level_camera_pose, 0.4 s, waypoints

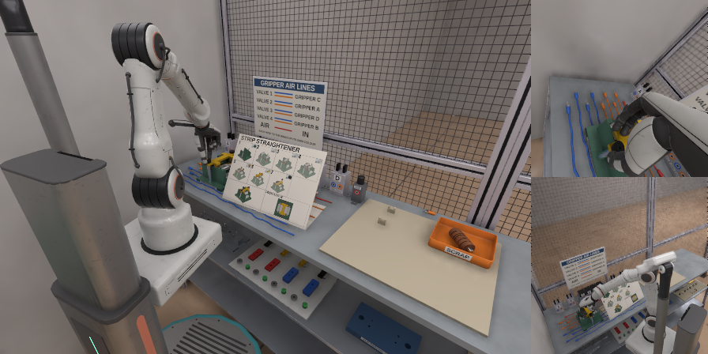R -295 499 1187, 1 100 -1, -2 1 100, 41, tips 18 32 177, 34 95 178, 9 95 178, -14 57 94, -30 55 85. Base. Camera 640, -1 45 89, 100 2 0
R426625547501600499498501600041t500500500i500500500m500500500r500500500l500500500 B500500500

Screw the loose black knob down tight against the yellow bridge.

R429625544500600499482501598036t503505499i501502500 B500501501
